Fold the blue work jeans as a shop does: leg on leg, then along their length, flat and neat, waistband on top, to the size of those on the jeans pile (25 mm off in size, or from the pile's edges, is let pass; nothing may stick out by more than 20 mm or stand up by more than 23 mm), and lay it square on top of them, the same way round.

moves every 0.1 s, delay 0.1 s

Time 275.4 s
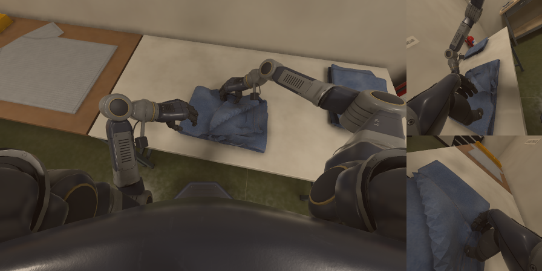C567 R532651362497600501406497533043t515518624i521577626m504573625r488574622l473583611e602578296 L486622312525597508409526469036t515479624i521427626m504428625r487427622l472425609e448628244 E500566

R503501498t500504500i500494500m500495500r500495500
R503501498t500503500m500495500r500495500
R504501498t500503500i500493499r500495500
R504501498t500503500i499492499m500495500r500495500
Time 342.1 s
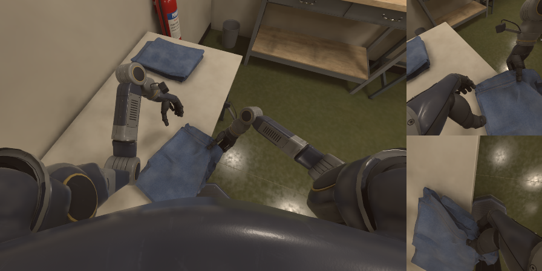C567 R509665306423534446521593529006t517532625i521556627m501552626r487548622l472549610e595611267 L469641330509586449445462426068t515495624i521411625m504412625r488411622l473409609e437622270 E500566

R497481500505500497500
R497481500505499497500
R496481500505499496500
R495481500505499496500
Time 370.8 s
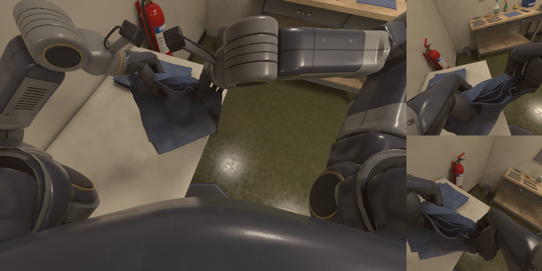C567 R500584317466594495513510599006t521534625i521556627m506552627r487548622l472549610e589545310 L474584321536592485486490402009t512472625i522448626m505448628r486451622l472416610e386572280 E500566

R513490511502496500500 L510490507501496500500
R513490511502497500500 L510490507502496500500
R513491510501497500500 L510490507502496500500
R512491510501497500500 L510491507501496500500
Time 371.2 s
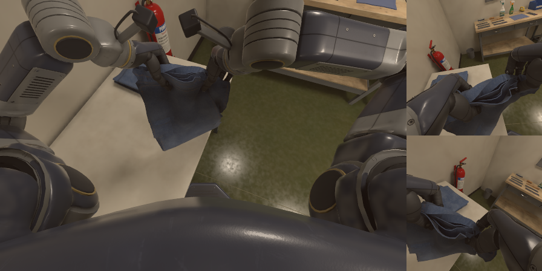C567 R504580323467594496507507599006t522534625i521556627m506552627r487548622l472549610e596545305 L478580325537592490492492401009t512472625i522448626m505448628r486451622l472416610e389567287 E500566

R511492509502497500500 L509492506501496501500
R510494507502497500500 L507493504502497501500
R508495505501498500500 L506494503501498500500e505491507
R505495503 L503496501501498500500
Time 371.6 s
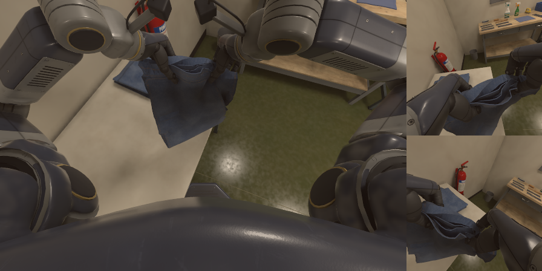C567 R509577327467594496502505600006t522534625i521556627m506552627r487548622l472549610e601547301 L483577328537593493497494400009t512472625i522448626m505448628r486451622l472416610e393563293 E500566

R503497502 L501497500
R502498500500500500500
hold
R501499499
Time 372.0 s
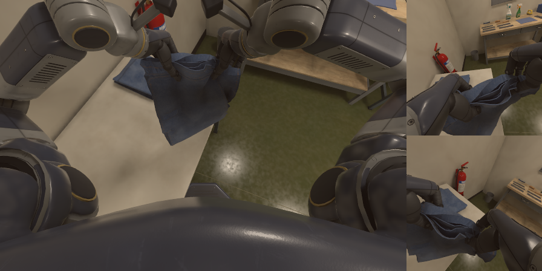C567 R510576329467594496501505600006t522534625i521556627m506552627r487548622l472549610e603548300 L484576329538593495499495400009t512472625i522448626m505448628r486451622l472416610e394561294 E500566

hold
hold
hold
hold
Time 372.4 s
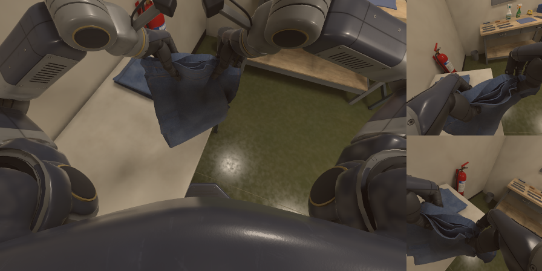C567 R510576329467594496501505600006t522534625i521556627m506552627r487548622l472549610e603548300 L484576329538593495499495400009t512472625i522448626m505448628r486451622l472416610e394561294 E500566

hold
hold
hold
hold
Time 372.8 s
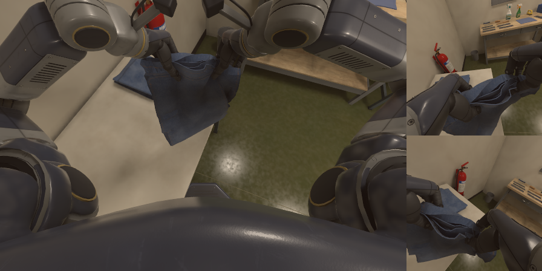C567 R510576329467594496501505600006t522534625i521556627m506552627r487548622l472549610e603548300 L484576329538593495499495400009t512472625i522448626m505448628r486451622l472416610e394561294 E500566

hold
hold
hold
hold
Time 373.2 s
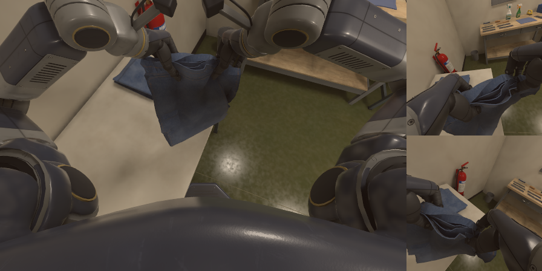C567 R510576329467594496501505600006t522534625i521556627m506552627r487548622l472549610e603548300 L484576329538593495499495400009t512472625i522448626m505448628r486451622l472416610e394561294 E500566

hold
hold
hold
hold
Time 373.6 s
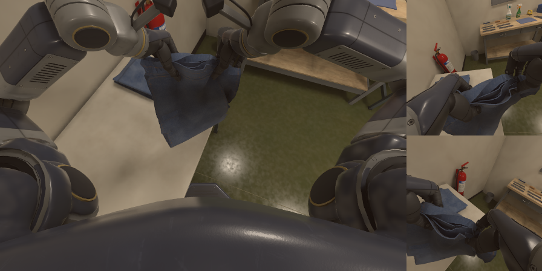C567 R510576329467594496501505600006t522534625i521556627m506552627r487548622l472549610e603548300 L484576329538593495499495400009t512472625i522448626m505448628r486451622l472416610e394561294 E500566

hold
hold
hold
hold
B501498502
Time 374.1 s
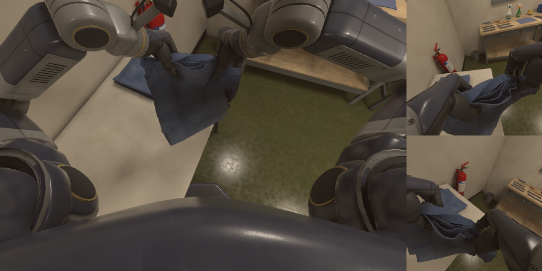C567 R510576329467594496501505600006t522534625i521556627m506552627r487548622l472549610e603548300 L484576329538593495499495400009t512472625i522448626m505448628r486451622l472416610e394561294 E500566

B504494507
B509487515
R502500500500500500500 B513480524
R504500501 B518473532
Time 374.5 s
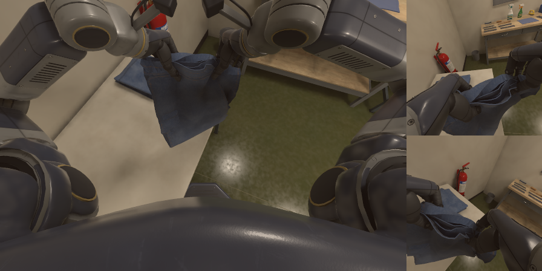C567 R511576329467594496501505600005t522534625i521556627m506552627r487548622l472549610e604548301 L484576330538592495499495400009t512472625i522448626m505448628r486451622l472416610e395561295 E500566

B522468539
B526462545
B529458551
L499499499 B533454556
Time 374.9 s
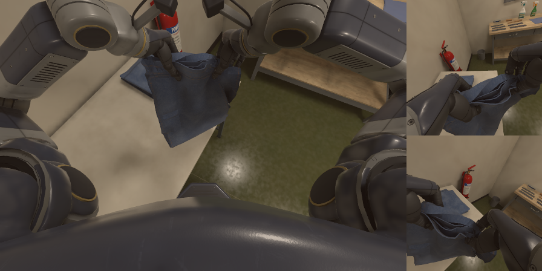C567 R510576329467594496501505600005t522534625i521556627m506552627r487548622l472549610e604548305 L484576330538593495499495400009t512472625i522448626m505448628r486451622l472416610e395561294 E500566

B535450561
Lt508458481 B537447564
B539446567
B541445568
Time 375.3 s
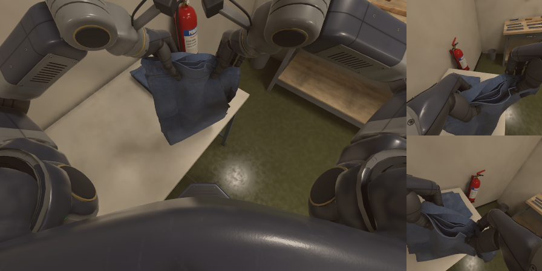C567 R510576329467594496501505600005t523534625i521556627m506551627r487547622l472549610e603548301 L484576330538593495499495400009t512472625i522448626m505448628r486451622l472416610e394561295 E500566

B541444569
B540444568
B539445567
B538447565
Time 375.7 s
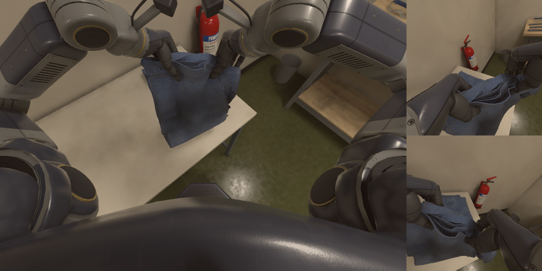C567 R510576329467594496501505600005t523534625i521556627m506551627r487547622l472549610e603548305 L484576330538593495499495400009t511472625i522448626m505448628r486451622l472416610e395561294 E500566

B536450561
B533453557
B530457552
B526462546
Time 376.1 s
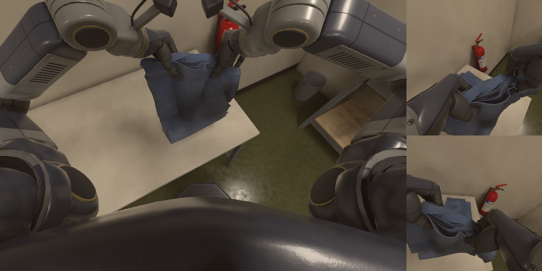C567 R510576329467594496501505600004t524534625i521556627m506550626r487547622l472549610e602548300 L484576329537593495499495400009t511472625i522448626m505448628r486451622l472416610e393561294 E500566

B522467540
B518473533
B514479525
B510486517
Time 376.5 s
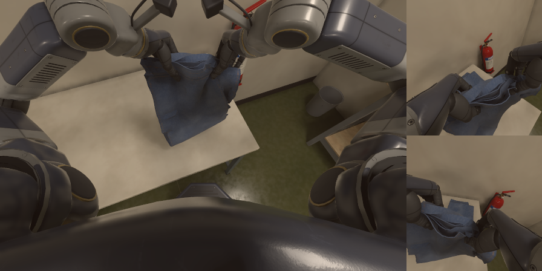C567 R510576329467594496501505600004t524534625i521556627m506550626r487547622l472549610e602548301 L484576329537593495499495400009t511472625i522448626m505448628r486451622l472416610e394561294 E500566

B505493509
hold
hold
hold
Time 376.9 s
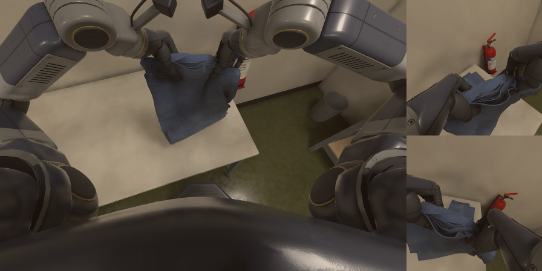C567 R510576329467594496501505600004t524534625i521556627m506550626r487547622l472549610e602548300 L484576329538593495499495400009t511472625i522448626m505448628r486451622l472416610e394561294 E500566

hold
hold
hold
L499499499
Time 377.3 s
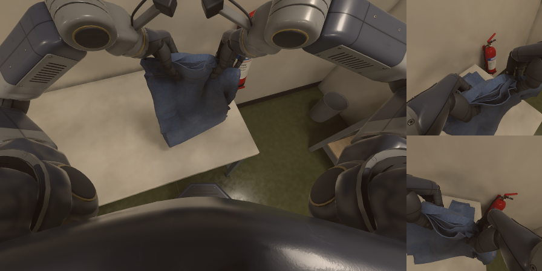C567 R510576329467594496501505600004t524534625i521556627m506550626r487547622l472549610e603548301 L484576329538593495499495400009t511472625i522448626m505448628r486451622l472416610e394561295 E500566

hold
hold
R500498498 L500499498
hold
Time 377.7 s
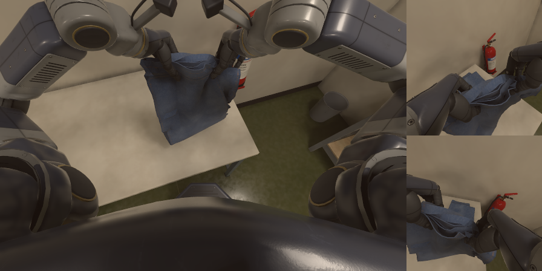C567 R510576329467594496501505600004t524534625i521556627m506550626r487547622l472549610e603548300 L484576329538593495499495400009t511472625i522448626m505448628r486451622l472416610e394561294 E500566

hold
L499499499500500500500
L499499498
hold
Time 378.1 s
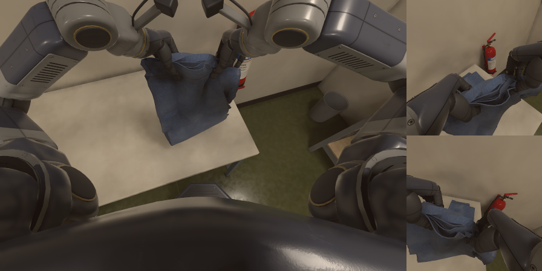C567 R510576329467594496501505600004t524534625i521556627m506550626r487547622l472549610e603548300 L484576330538593495499495400009t511472625i522448626m505448628r486451622l472416610e394561294 E500566

hold
hold
hold
hold
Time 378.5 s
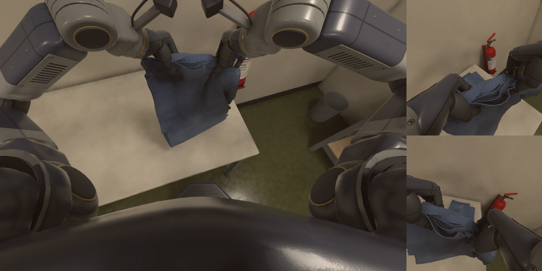C567 R510576329467594496501505600004t524534625i521556627m506550626r487547622l472549610e603548301 L484576329538592495499495400009t511472625i522448626m505448628r486451622l472416610e394561294 E500566

hold
hold
hold
hold
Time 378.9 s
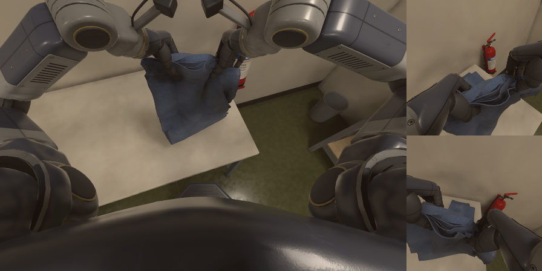C567 R510576329467594496501505600004t524534625i521556627m506550626r487547622l472549610e603548300 L484576329538592495499495400009t511472625i522448626m505448628r486451622l472416610e394561294 E500566

hold
hold
hold
hold
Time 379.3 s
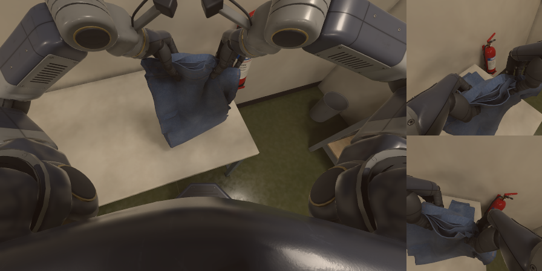C567 R510576329467594496501505600004t524534625i521556627m506550626r487547622l472549610e603548301 L484576329538592495499495400009t511472625i522448626m505448628r486451622l472416610e394561294 E500566

hold
hold
hold
hold
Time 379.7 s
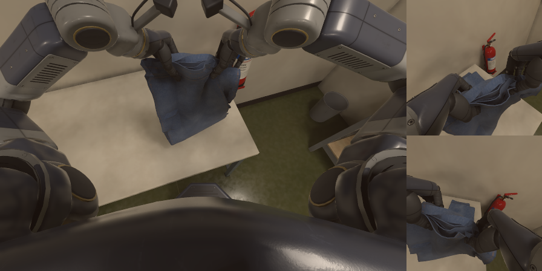C567 R510576329467594496501505600004t524534625i521556627m506550626r487547622l472549610e603548300 L484576329538592495499495400009t511472625i522448626m505448628r486451622l472416610e394561294 E500566

R501499499 L500499499
R501500499 L501500499
R502501499500501500500 L502501499500501500500
R503502499500502500500 L503502500500502500500
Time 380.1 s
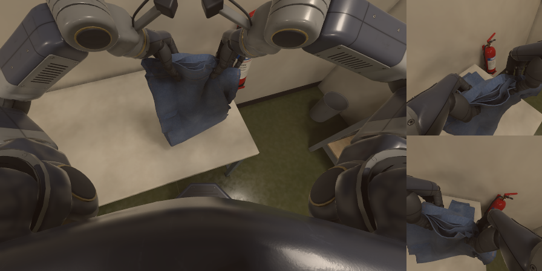C567 R510576329467594496501505600004t524534625i521556627m506550626r487547622l472549610e603548300 L485577330538593494498495400009t511472625i522448626m505448628r486451622l472416610e394562295 E500566

R503504499501502500500 L504503501500502500500
R503505499501503500500 L505505501500502500500
R503506499500503500500 L505506502501503501500
R503506500500503500500 L505506502501503501500
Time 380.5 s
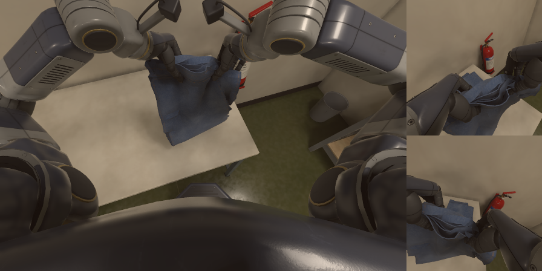C567 R512578329467594497505504600004t524534625i521556627m506550626r487547622l472549610e603549300 L486579330538592493495494400009t511472625i522448626m505448628r486451622l472416610e395563295 E500566

R503506500500503500500 L505505502500503500500
R503506500500503500500 L505506503500503500500
R503506499500504500500 L504506503500503500500
R503506499500504500500 L504505503500503500500
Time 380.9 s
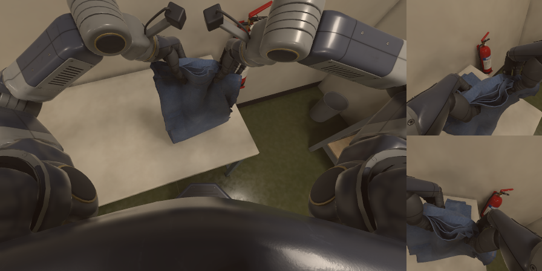C567 R513582330467595499509504599004t524534625i521556627m506550626r487547622l472549610e604551300 L488582332536593492490495401009t511472625i522448626m505448628r486451622l472416610e396566296 E500566

R503506500500503500500 L503505503500503500500
R503506500500503500500 L503505503500503500500
R502505500500503500500 L502505504501503500500
R502505500500503500500e501501500 L501505504501503500500
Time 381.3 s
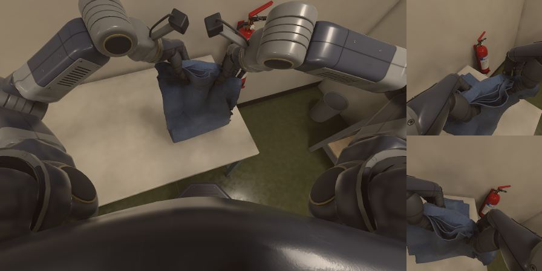C567 R514585331467594500514505599004t524534625i521556627m506550626r487547622l472549610e604552299 L490585334536593489485494401009t511472625i522448626m505448628r486451622l472416610e397568296 E500566

R502505500500504500500 L500505503500503500500
R502505499500504500500 L500505503500503500500
R501505499 L500504503500502500500
R501505501500502500500 L499504503500501500500
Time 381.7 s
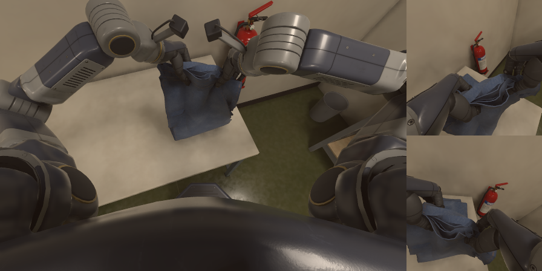C567 R515588331467594502520505598004t523534625i521556627m506550626r487547622l472549610e604553300 L490589336536593488480495402009t511472625i522448626m505448628r486451622l472416610e397571295 E500566

R501504503499500500500 L498504504500499500500e499500499
R500504505499498500500 L496504506499498500500
R499504508500497500500 L496503507499497501500
R498504511500497500500 L495503508500496501500
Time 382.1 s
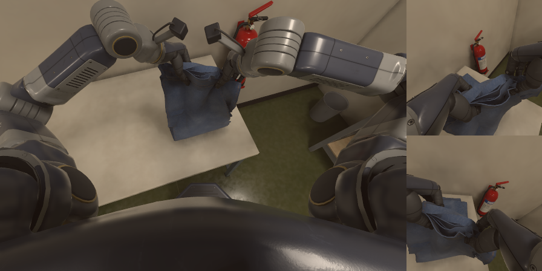C567 R515591333467594501519506598004t524534625i521556627m506550626r487547622l472549610e604554299 L490591339536592487480494402009t511472625i522448626m505448628r486451622l472416610e397572294 E500566

R497504513499497500500e500502501 L495503510500496500500
R497503514499497500500e498502502 L494503511499496500500
R496503515499497500500e497504503 L494503511499497500500
R495503516499497500500e496503504 L494503511499497500500
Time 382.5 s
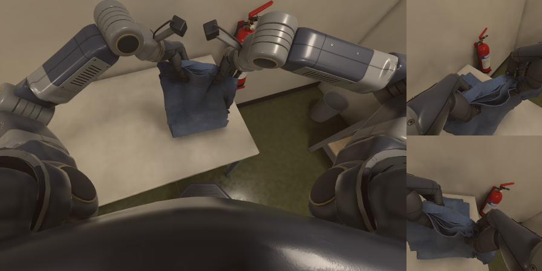C567 R513592339467594498514507599004t524534625i521556627m506550626r487547622l472549610e603556300 L488593344536592488486493401009t511472625i522448626m505448628r486451622l472416610e397572294 E500566

R495504516500497500500e495503504 L494503511499496501500
R496504515500497500500e495504504 L495504510500496501500
R496504515499497501500e495505504 L495504510500496500500
R496504515499496501500e494504504 L495504509499496500500
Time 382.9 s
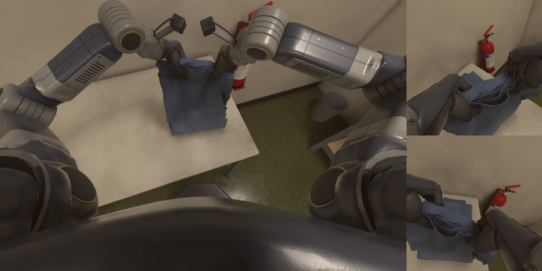C567 R511596346467594495509508599004t524534625i521556627m506550626r487547622l472549610e601558302 L485596349536593489491492401009t511472625i522448626m505448628r486451622l472416610e397573294 E500566

R495504514499495500500e495503504 L494503509498495500500
R495505514499495500500e493503505 L494504509498495500500
R495505514499496500500 L494505510499495500500
R495505515499496500500 L494505510499495500500
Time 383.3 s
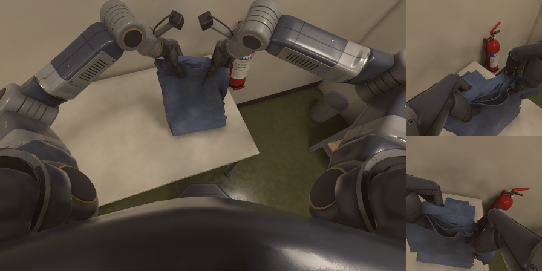C567 R509598353467594491502511599004t524534625i521556627m506550626r487547622l472549610e599559304 L483598354537592489497489401009t511472625i522448626m505448628r486451622l472416610e398573295 E500566

R494505515498495500500 L494505509499495501500
R495505515498495500500 L494505509499495501500
R495506514499495500500 L494505509498495500500
R495506514499495500500 L495505509498494500500
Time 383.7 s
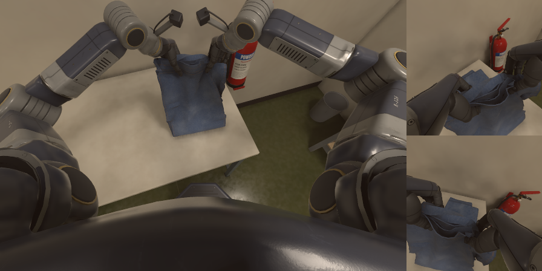C567 R506601361469594485494514599004t524534625i521556627m506550626r487547622l472549610e593561307 L480602359538592490505487401009t510472625i522448626m505448628r486451622l472416610e399575295 E500566

R495506514499496500500 L495506509499494500500
R496506514499496500500e489502506 L495506509499495500500e503498503
R496507513499496500500e489501506 L496506509498496500500
R496507512499497500500e488503506 L496506510498497500500
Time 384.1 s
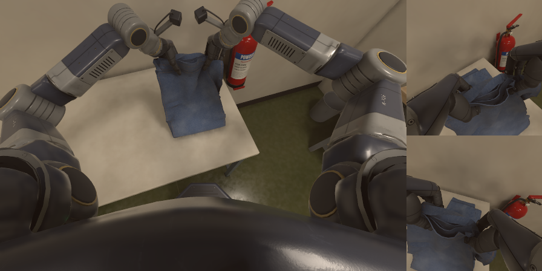C567 R504604367470594481487516598004t524534625i521556627m506549626r487547622l472549610e590562309 L478605363539592491512485402009t510472625i522448626m505448628r486451622l472416610e400575296 E500566

R497508512498498500500e487504506 L496508509498497500500l500501500
R496508512498497500500e486504506 L496508508499497500500
R497508511499497500500e488503505 L497507508499497500500
R498507509499498500500 L497506507499497500500
